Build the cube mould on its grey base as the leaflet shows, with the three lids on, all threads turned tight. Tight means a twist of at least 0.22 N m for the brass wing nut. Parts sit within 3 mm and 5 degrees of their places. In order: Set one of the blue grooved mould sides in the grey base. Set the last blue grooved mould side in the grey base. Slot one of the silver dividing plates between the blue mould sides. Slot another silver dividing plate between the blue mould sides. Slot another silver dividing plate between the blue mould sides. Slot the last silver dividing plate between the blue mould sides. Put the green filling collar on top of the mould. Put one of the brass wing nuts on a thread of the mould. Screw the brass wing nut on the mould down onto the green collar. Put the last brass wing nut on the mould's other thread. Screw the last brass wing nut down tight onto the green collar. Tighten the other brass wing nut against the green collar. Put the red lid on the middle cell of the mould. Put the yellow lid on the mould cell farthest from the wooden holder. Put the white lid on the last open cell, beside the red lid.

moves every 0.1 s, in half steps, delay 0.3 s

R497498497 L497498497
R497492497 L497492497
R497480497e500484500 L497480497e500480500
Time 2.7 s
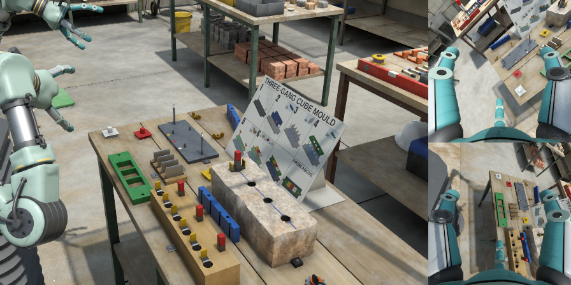C529 R405614505502558582600498499142t500418647i571541647m429541647e418636418 L399608628585552513515499401142t500582647i571459647m429459647e301619648

R497462497e500466500 L497460497e500460500
R499444496e500448500 L497442497e497442500
R499434496e501440501 L497432497e494428500
R499436496e500440500 L497434497e496432499
R499438499e500442500 L497436497e497436500
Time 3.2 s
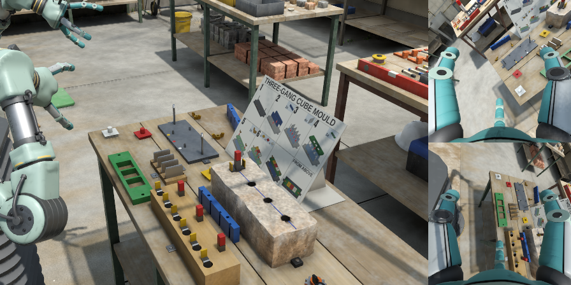C529 R405611505502558582600498499142t500418647i571541647m429541647e419633418 L399605628585552513515499401142t500582647i571459647m429459647e300617648

R499442499e499446499 L497442497e500442500
R499444499e499448499 L497444497e500446500
R497452497e496456496 L496452499e503456500
R497468497e496474499 L496468499e503474503
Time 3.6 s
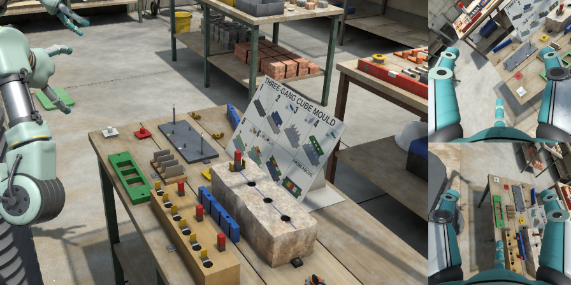C529 R405600505502558582600498499142t500418647i571541647m429541647e419623418 L399594628585552513515499401142t500582647i571459647m429459647e300605648

Re496488496
hold
hold
hold
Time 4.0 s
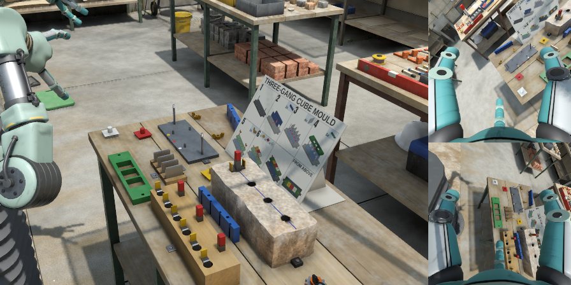C529 R405592505502558582600498499142t500418647i571541647m429541647e418614418 L399586628585552513515499401142t500582647i571459647m429459647e300598648

L497494497
hold
B503502496
B510507484
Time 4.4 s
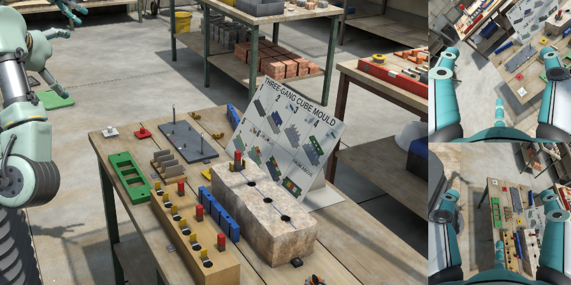C529 R405592505502558582600498499142t500418647i571541647m429541647e418614418 L399586628584552513515499401142t500582647i571459647m429459647e301598648

B521514468
B532521452
B541527440
B548531430
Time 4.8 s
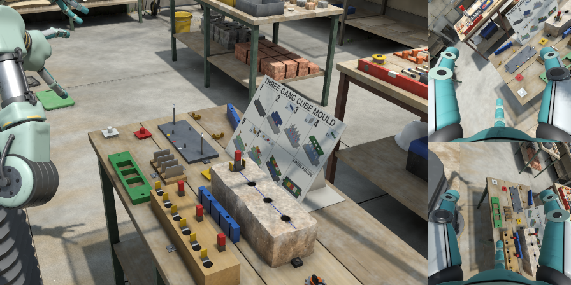C529 R405592504503557582600498497142t500418647i571541647m429541647e418614418 L401585628585552512514500401142t500582647i571459647m429459647e304597649

B552533424
B553533423
B551531426
B546528432
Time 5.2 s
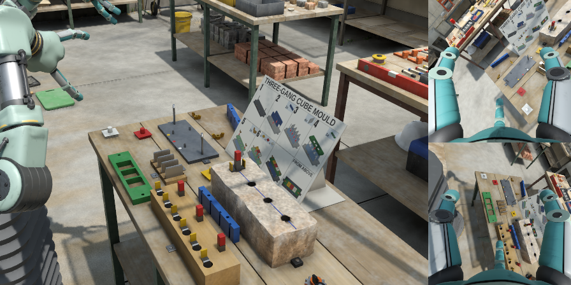C529 R418592503516558580598498482142t500418647i571541647m429541647e416614415 L433586626586552498498499400142t500582647i571459647m429459647e339597662

B538524442
B529519456
B518513472
hold
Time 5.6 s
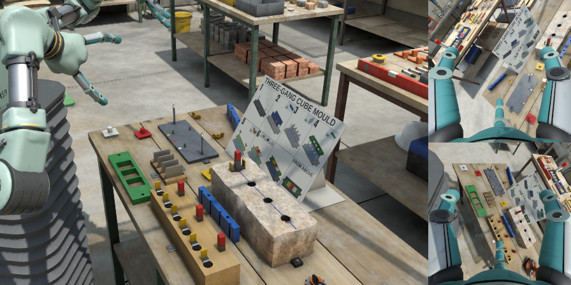C529 R435592498532558575592498462142t500418647i571541647m429541647e414614411 L475586615583552481478499402142t500582647i571459647m429459647e389597669

hold
hold
hold
hold
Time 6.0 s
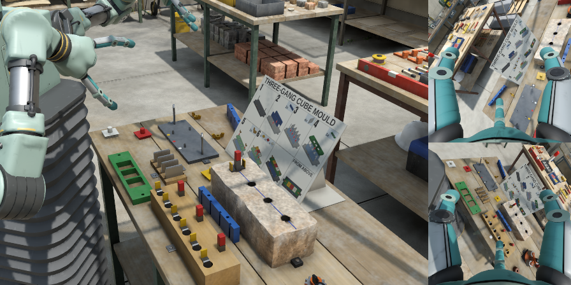C529 R441592494539558572589499454142t500418647i571541647m429541647e412614410 L492586607581552473469499405142t500582647i571459647m429459647e412597669

hold
hold
hold
hold
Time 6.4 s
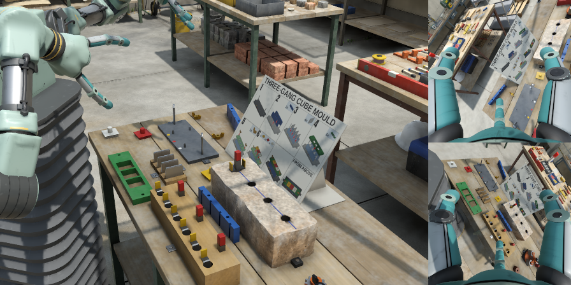C529 R439592494539558572589498454142t500418647i571541647m429541647e412614411 L489585607581552473469500405142t500582647i571459647m429459647e411597669

hold
hold
hold
hold
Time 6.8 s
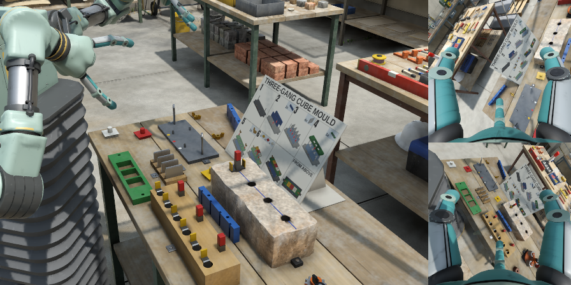C529 R440592494538558572589498454142t500418647i571541647m429541647e413614411 L491586607581552473469499405142t500582647i571459647m429459647e411597669

hold
Le510508496
Le516514493
Le520522492
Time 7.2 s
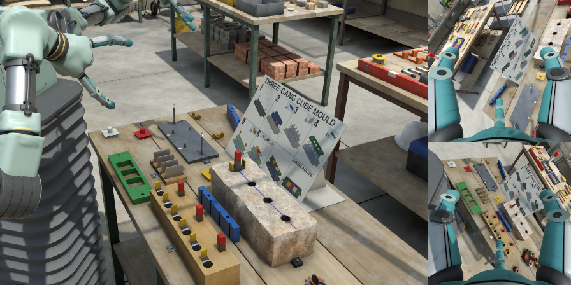C529 R440592494539558572589498454142t500418647i571541647m429541647e413614411 L490586607581552473469499405142t500582647i571459647m429459647e411597669

Le523522489
Le530530485
Le531530484
L497502500t500495500i495503500m505503500e529532484
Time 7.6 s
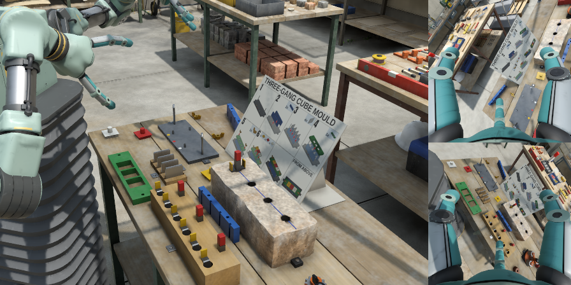C529 R440592494538558572589498454142t500418647i571541647m429541647e413614411 L490586607581552473469499405142t500582647i571459647m429459647e413600668

R496498499 L503512511500500503500t500488500i489506500m511506500e513528490
L511528523500496508500t500488500i490506500m510506500
L523548541502490523500t500491500i491505500m509505500
L533564552503484538500t500494500i490506500m510506500e499476504
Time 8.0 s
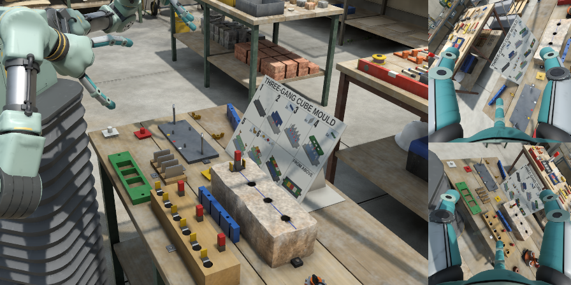C529 R440592494538558572589498454142t500418647i571541647m429541647e413614411 L490586607581552473469499405142t500581647i570460647m430460647e418605666

L534564553505478545500t500495500i490506500m510506500e511460500
L530556549502474545500t500495500i491505500m509505500
L527548543503470544500t500493500i490506500m510506500
L525548543503468544500t500492500i490506500m510506500
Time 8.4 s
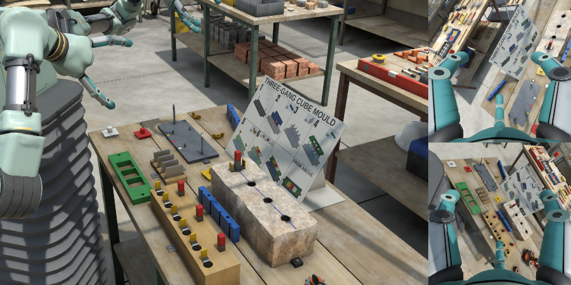C529 R440592494539558572589498454142t500418647i571541647m429541647e413614411 L494593613576561477473497404116t500567647i556467647m444467647e417606666

L532562550502452548500t500492500i490506500m510506500
L541580560499434551500t500492500i490506500m510506500
L550598569491416542500t500491500i489506500m511506500e554504467
L551608573482404528500t500491500i489506500m511506500e529510481
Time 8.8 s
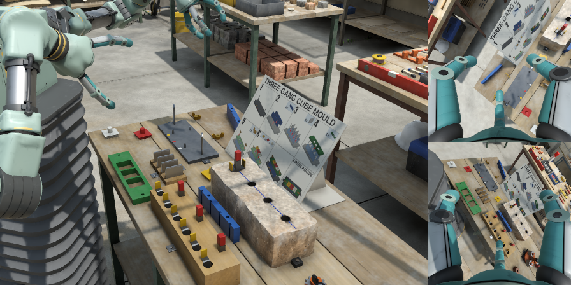C529 R440592494539558572589498454142t500418647i571541647m429541647e413614411 L499603621560579489491493401092t500559647i544475647m456475647e422600664

L547614574476396509500t500489500i490506500m510506500e504514496
L542618573470394498500t500488500i495503500m505503500e499526499
L538624569468394492500t500488500i496502500m504502500e493544498
L537630564465394489500t500491499e502560490
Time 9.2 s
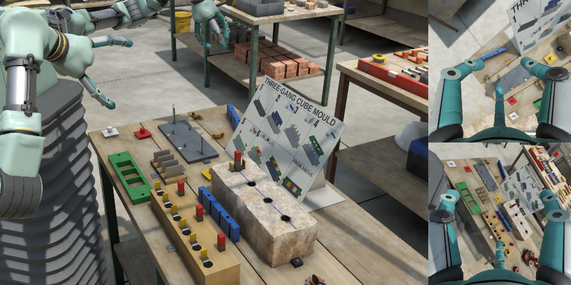C529 R440592494539558572589498454142t500418647i571541647m429541647e413614411 L507619633538592506535492407066t500548647i532482647m468482647e430600659

L534638556461398491500t500492497i487507495m513507495e503566486
L533644552459402495500t500496500i499501500m501501500e510564479
L527650543463414502500t500495499i494504498m506504498e523568467
L519650534469426511500t500488496i488507494m512507494e536564454
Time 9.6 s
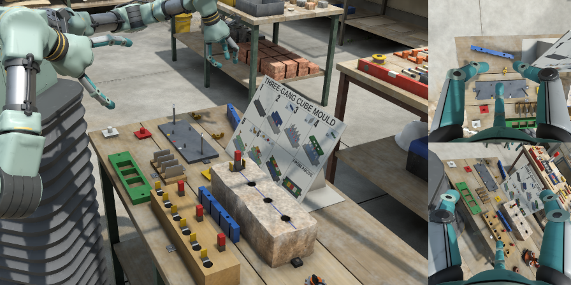C529 R440592494539558572589498454142t500418647i571541647m429541647e413614411 L514640645534593511582477447047t500534647i526485647m474485647e430605659

L512642521477446514500t500500501i504498501m496497501e541556450
L507626513486464511500i508495503m492495503
L503600506494482506500
L499576501
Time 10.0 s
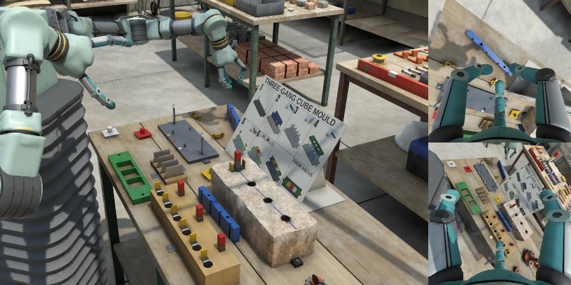C529 R440592494539558572589498454142t500418647i571541647m429541647e413614411 L519666653528596507596472501027t500525645i517490644m483490644e432616655

L496544501500498500500
L496520499
hold
hold
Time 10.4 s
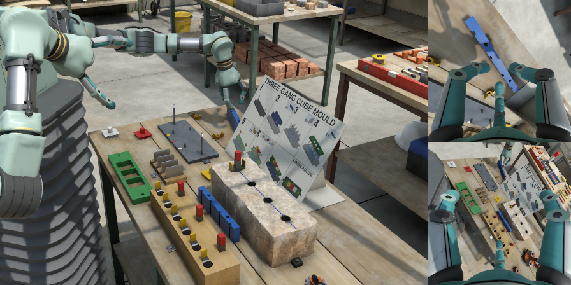C529 R440592494538558572589498454142t500418647i571541647m429541647e413614411 L521685655522597504596477519041t500529647i524486647m476486647e437624649

hold
hold
hold
L496494499
L494492497
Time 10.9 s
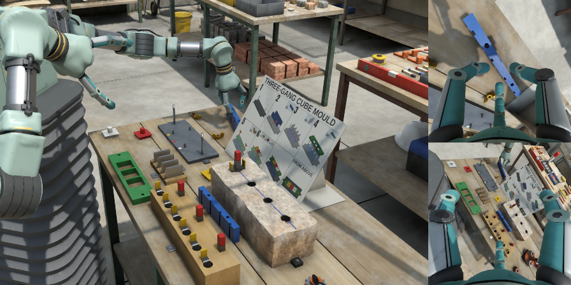C529 R440592494538558572589498454142t500418647i571541647m429541647e413614411 L521688655522597504596477519041t500529647i525486647m476486647e437625648

hold
hold
hold
hold
L497508497
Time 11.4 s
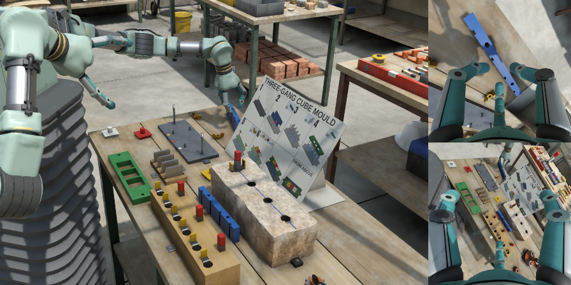C529 R440592494538558572589498454142t500418647i571541647m429541647e413614411 L520688655522597504596477519042t500529647i525486647m476486647e436625648

L499520496
L499534496
L499536496
L497534497
L496526499
L496516499
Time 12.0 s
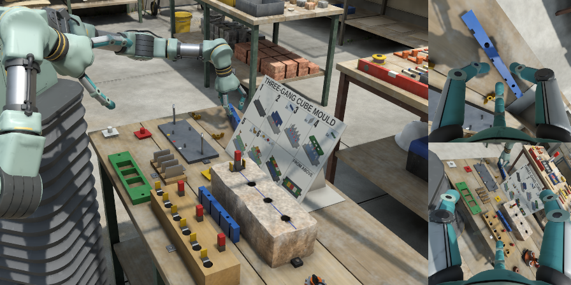C529 R440592494538558572589498454142t500418647i571541647m429541647e413614411 L520691655522597504596477519042t500529647i525486647m476486647e437626647

hold
hold
hold
Lt500495500i496502500m504502500
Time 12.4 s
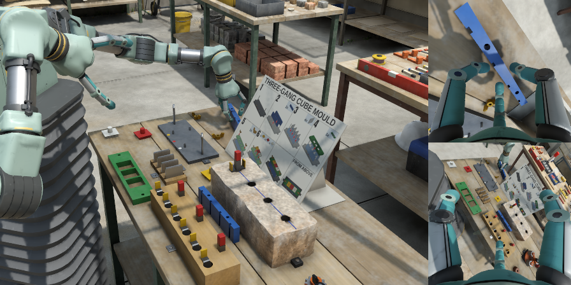C529 R440592494538558572589498454142t500418647i571541647m429541647e413614411 L520696655522597504596477519042t500529647i525486647m476486647e437629645

Lt500494500i495503500m504503500
Lt500494500m505503500
Lt500499500i495503500m505503500
Li495503500m505503500
Li495503500m505503500
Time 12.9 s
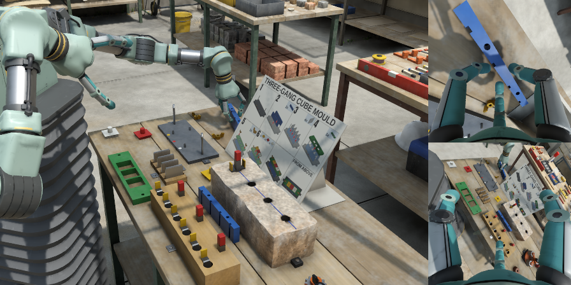C529 R440592494538558572589498454142t500418647i571541647m429541647e413614411 L520697655522597504596477519036t500526647i522487647m478487647e437629645

Lt500500499i495503500m505503500
Li495503500m505503500
Li495503500m505503500
Li495503500m505503500
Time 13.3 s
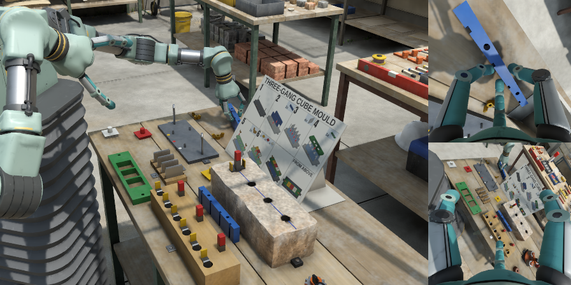C529 R440592494538558572589498454142t500418647i571541647m429541647e413614411 L520697655522597504596477519027t500525647i516490647m483490647e437629645

Li495503500m505503500
Li494504499m506504499
Li494504499m506504499
Lt500495498i493505496m507505496
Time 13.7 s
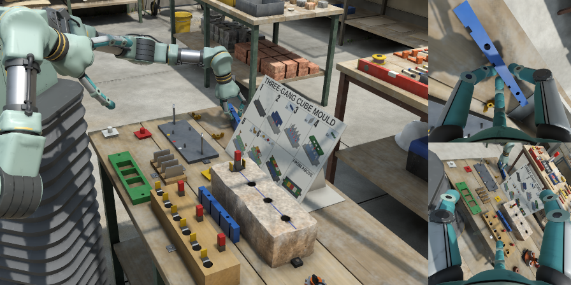C529 R440592494538558572589498454142t500418647i571541647m429541647e413614411 L520697655522597504596477519020t500526647i511493647m489493647e437629645

Lt500484494i483511487m517511487
Lt500475489i474516477m526516477
Lt500473486i472517474m528517474
Lt500473486m528517474
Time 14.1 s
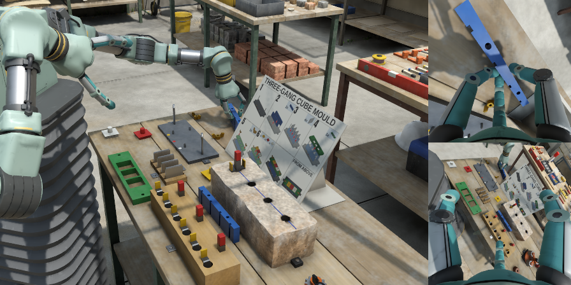C529 R440592494538558572589498454142t500418647i571541647m429541647e413614411 L520697655522597504596477519014t500527647i507495647m493495648e437629645

hold
Lt500475488
hold
hold
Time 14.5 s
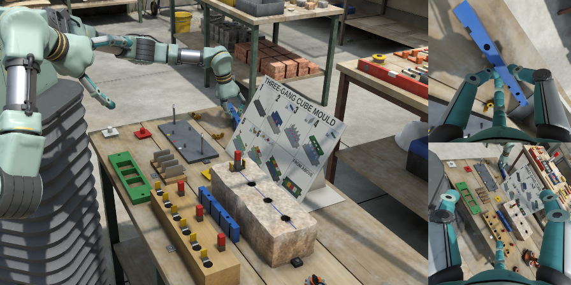C529 R440592494538558572589498454142t500418647i571541647m429541647e413614411 L520697655522597504596477519009t500524646i505495646m495495646e437629645

L496478499
L494458497
L483438488503498497500
L467430474506496494500
L439430454509490492500
L418434438509484489500e432474560
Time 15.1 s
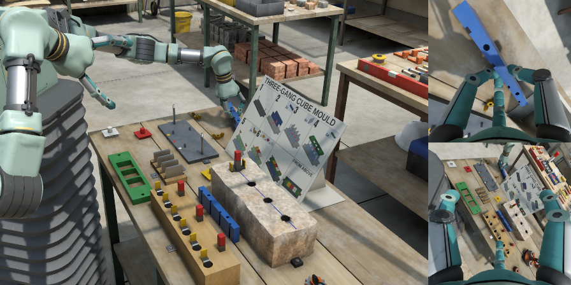C529 R440592494538558572589498454142t500418647i571541647m429541647e413614411 L520695655522597504596478519009t500523646i505495646m495495646e437628646

L398440423504478493500e431472555
L386450410497474497500e441470546
L383462407491472505500
L387474412488474511500
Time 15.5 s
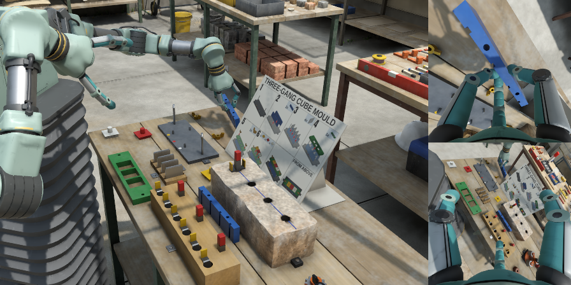C529 R440592494538558572589498454142t500418647i571541647m429541647e413614410 L513685649525596509594473522009t500523646i505495646m495495646e428623655

L404492426488480514500
L422506439491488511500
L447524459494494508500
L469534477
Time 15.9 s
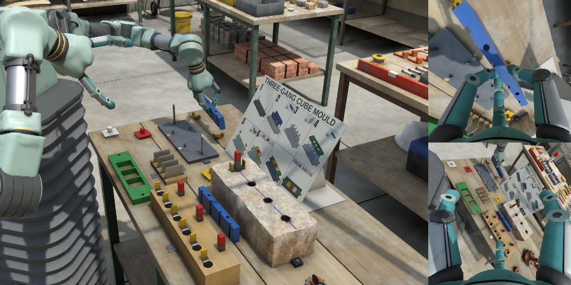C529 R440592494538558572589498454142t500418647i571541647m429541647e413614411 L494678634523597511589475537009t500523646i505495646m495495646e419618662

L486530491
L493518496
L497504497
hold
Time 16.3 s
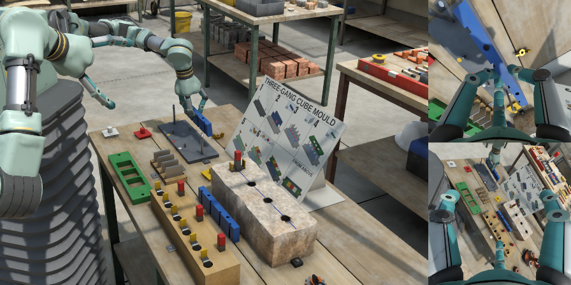C529 R440592494538558572589498454142t500418647i571541647m429541647e413614411 L484682626517598508588481543009t500523646i505495646m495495646e417618663

hold
hold
L497494500
L497498500501500499500
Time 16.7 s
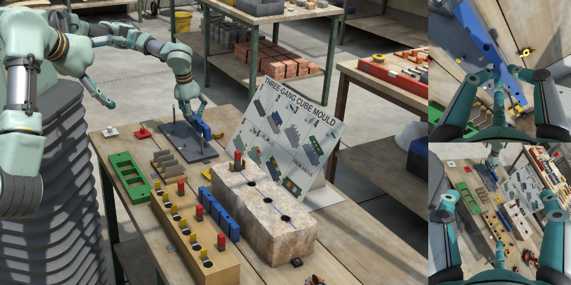C529 R440592494538558572589498454142t500418647i571541647m429541647e413614411 L483685626516598508589482543009t500523646i505495646m495495646e416620663

L497504500500500497500
L497508500
L497508500500500497500
L499508499
L499508499
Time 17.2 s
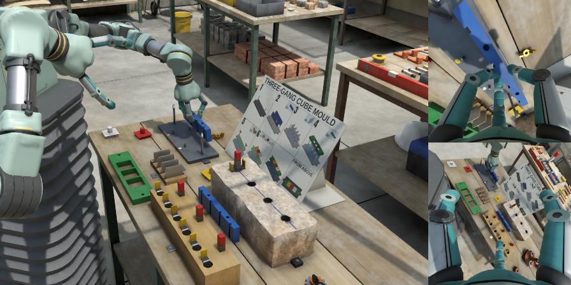C529 R440592494538558572589498454142t500418647i571541647m429541647e413614411 L483686626517598508589481542009t500523646i505495646m495495646e416620663

L497510497
L496508499
L496508499
L496510499
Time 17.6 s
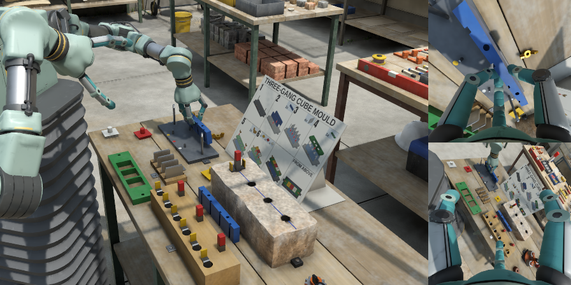C529 R440592494538558572589498454142t500418647i571541647m429541647e413614411 L484689626518598508588481543009t500523646i505495646m495495646e416622662

L496516499
L497494500500500500500
L497494500
hold
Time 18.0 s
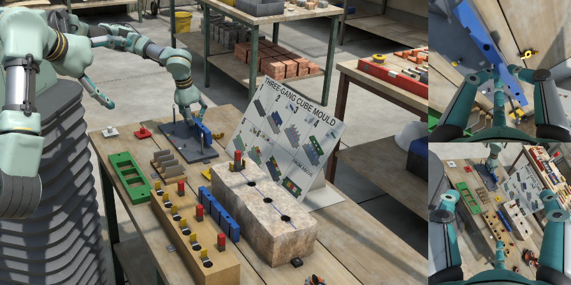C529 R440592494539558572589498454142t500418647i571541647m429541647e413614411 L484689626519598508588480543009t500523646i505495646m495495646e416622662

hold
hold
hold
hold
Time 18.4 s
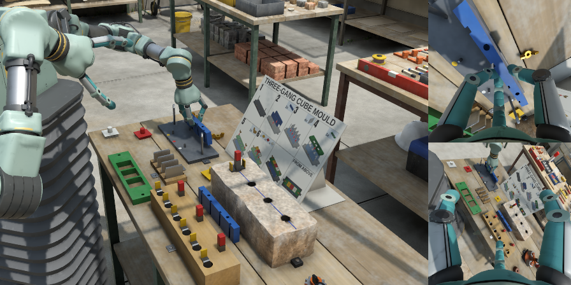C529 R440592494538558572589498454142t500418647i571541647m429541647e413614411 L484689626518598508588480543009t500523646i505495646m495495646e416622662

L496492499
L496488499
L497484497
L499480499
L497480497
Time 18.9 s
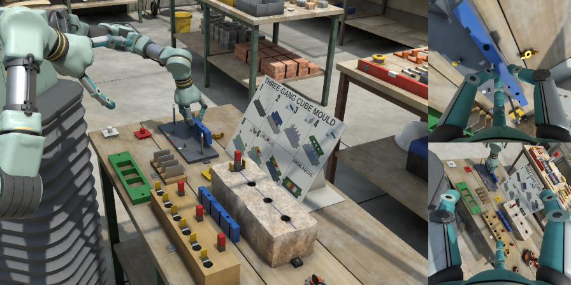C529 R440592494538558572589498454142t500418647i571541647m429541647e413614411 L483689626518598508588480543009t500523646i505495646m495495646e416622662

L496482499
hold
hold
L497492500
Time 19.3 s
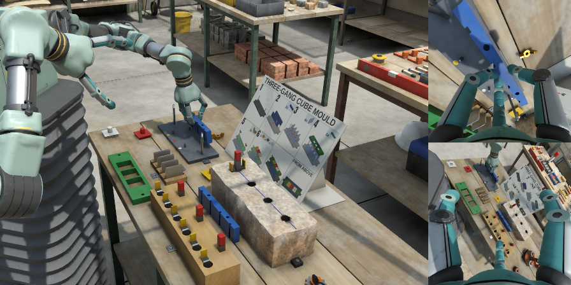C529 R440592494538558572589498454142t500418647i571541647m429541647e413614411 L483687626518598508588480543009t500523646i505495646m495495646e416621663

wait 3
L497500500
L497504500
L497508500
L496508499
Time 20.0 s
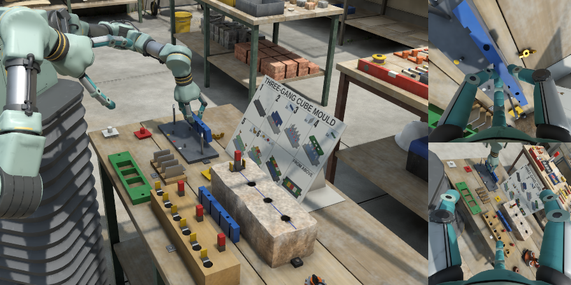C529 R440592494538558572589498454142t500418647i571541647m429541647e413614411 L483687626518598508588480543009t500523646i505495646m495495646e416620663

L496508499
L497510497500502500500
L497510497
L497512497
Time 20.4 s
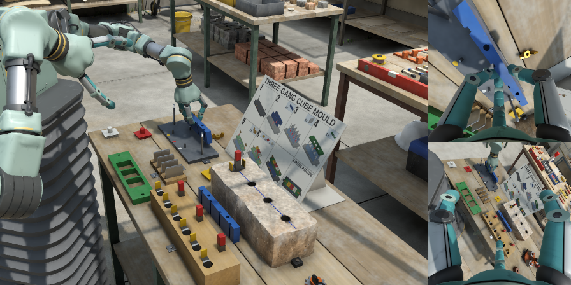C529 R440592494538558572589498454142t500418647i571541647m429541647e413614411 L483689626518598508588480543009t500523646i505495646m495495646e416621662

L499494499500500500500i472518475
L496494499
Lm528518475
hold
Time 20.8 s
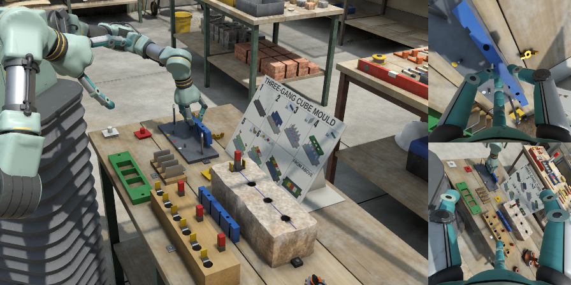C529 R440592494539558572589498454142t500418647i571541647m429541647e413614411 L484689626519598508588480542009t500523646i505495646m495495646e416622662

hold
hold
hold
L497492497
